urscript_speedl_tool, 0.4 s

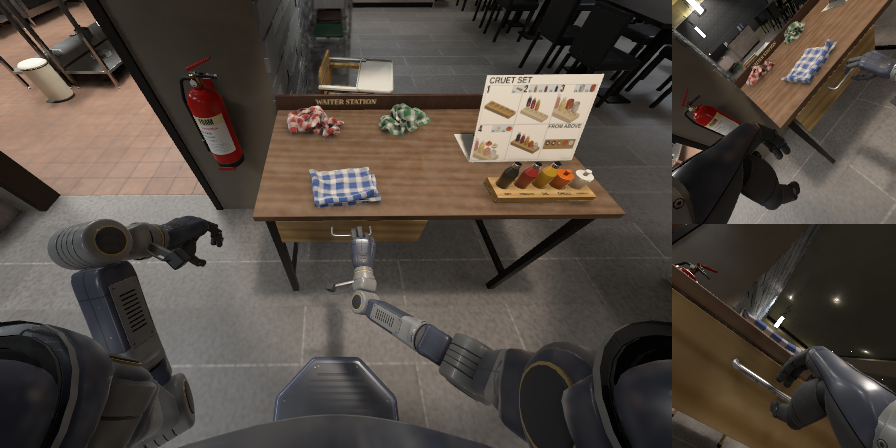R 70 717 454, 0 54 84, 0 -84 54, 26, tips 15 26 124, 23 67 125, 6 67 125, -10 40 66, -21 39 60. L -304 510 282, 0 100 0, -30 0 -95, 41, tips 15 -19 124, 23 -74 125, 6 -75 125, -10 -40 66, -21 -39 59. Base. Head 0 54. Camera 1452, 0 81 58, 100 0 0

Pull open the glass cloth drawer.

speedl(in_tool([0.000, 0.001, 0.024, 0.00, 0.00, 0.00]), a=5) # right
rq_move(186) # right
set_thumb([0.000, 0.000, 0.000]) # right
set_index([0.000, 0.000, 0.000]) # right
set_middle([0.000, 0.000, 0.000]) # right
set_ring([0.000, 0.000, 0.000]) # right
set_little([0.000, 0.000, 0.000]) # right
speedl(in_tool([0.000, 0.000, 0.000, 0.00, 0.00, 0.00]), a=5) # left
rq_move(146) # left
set_thumb([0.000, 0.000, 0.000]) # left
set_index([0.000, 0.000, 0.000]) # left
set_middle([0.000, 0.000, 0.000]) # left
set_ring([0.000, 0.000, 0.000]) # left
set_little([0.000, 0.000, 0.000]) # left
set_base([0.000, 0.000, 0.000])
set_head([0.00, 0.00])
